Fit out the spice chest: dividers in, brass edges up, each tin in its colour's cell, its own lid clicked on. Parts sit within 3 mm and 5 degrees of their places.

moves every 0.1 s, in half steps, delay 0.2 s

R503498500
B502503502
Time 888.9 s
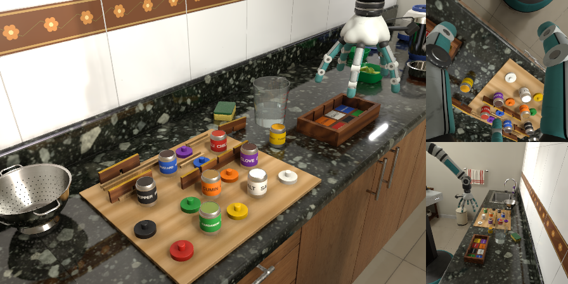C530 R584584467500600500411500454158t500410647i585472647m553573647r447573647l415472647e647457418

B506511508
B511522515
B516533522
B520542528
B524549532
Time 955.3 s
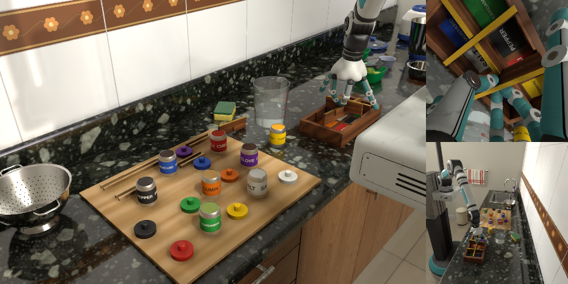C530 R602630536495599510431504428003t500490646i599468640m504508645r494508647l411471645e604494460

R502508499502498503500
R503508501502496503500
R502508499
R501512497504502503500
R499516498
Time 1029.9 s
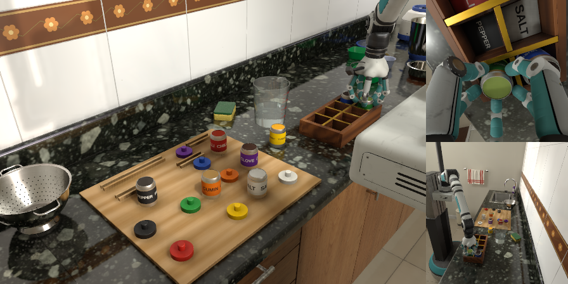C530 R626634547499600500547500588048t500468647i531490646m519526647r481526647l469490647e614509466

R450470447
R433474429
R422478417498502501500
R417482411
R413486409500502500500
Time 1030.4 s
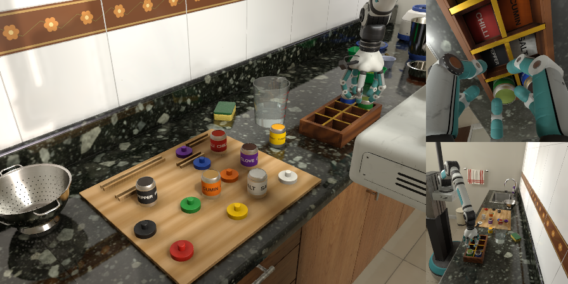C530 R615626536500600501547500588056t500464647i534489647m521529647r479529647l466489647e609494460

R413488409
R413490409
R413490409498502501500
R413492409
R413494409
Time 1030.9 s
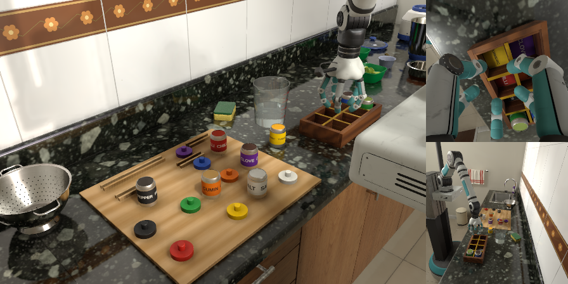C530 R588622509500600501548499588056t500464647i534489647m521529647r479529647l466489647e594477446

R413494409
R413494409500502500500
R413496409
R414498411498502501500
R414498411
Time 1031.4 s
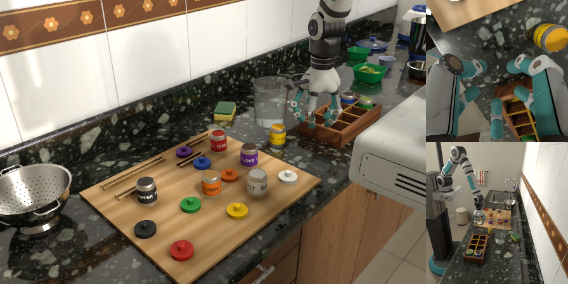C530 R563621484501600501550499587056t500464647i534489647m521529647r479529647l466489647e580469435

R416498410
R414500411
R415502412498502501500
R420504417
R433506429
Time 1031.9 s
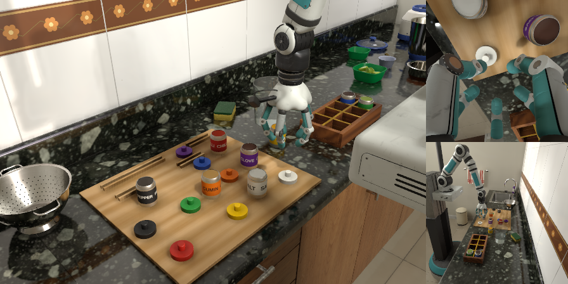C530 R539621459501600501550499586056t500464647i534489647m521529647r479529647l466489647e567467423

R447508445
R465508465
R482508480
R494504494
hold
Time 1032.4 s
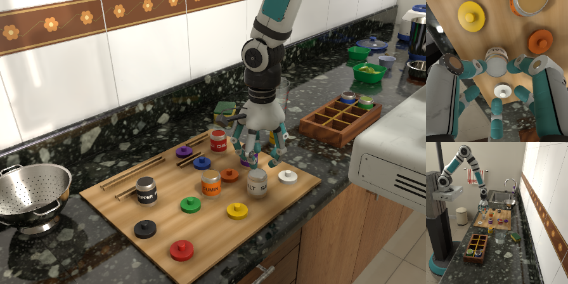C530 R524623443501600500551499586056t500464647i534489647m521529647r479529647l466489647e558469416

R503500501
hold
hold
hold
R503506501
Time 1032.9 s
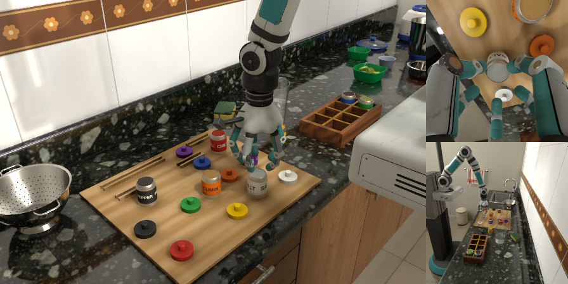C530 R523624443500600500551500586056t500464647i534489647m521529647r479529647l466489647e558469417

R504518503
R504530503
R505538504
R505536502
R504528500
